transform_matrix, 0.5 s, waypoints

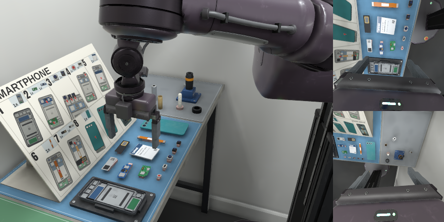R 365 -277 379, 0 0 -100, 0 -100 0, 110. L 423 128 126, 0 0 -100, -98 20 0, 110. Base. Camera 234 730 548, 15 -86 -48, -99 -17 -1
right matrix: 1.000 -0.001 -0.002 0.365 -0.001 -1.000 0.001 -0.277 -0.002 -0.001 -1.000 0.379; gripper: 0.110
left matrix: -0.201 -0.979 0.004 0.423 -0.980 0.201 -0.001 0.128 0.000 -0.004 -1.000 0.126; gripper: 0.110
base: 0.000 0.000 0.000

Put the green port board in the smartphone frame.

right matrix: 1.000 -0.001 -0.001 0.364 -0.001 -1.000 0.001 -0.277 -0.001 -0.001 -1.000 0.379
left matrix: -0.047 -0.999 0.000 0.405 -0.999 0.047 0.001 0.122 -0.001 0.000 -1.000 0.062; gripper: 0.054
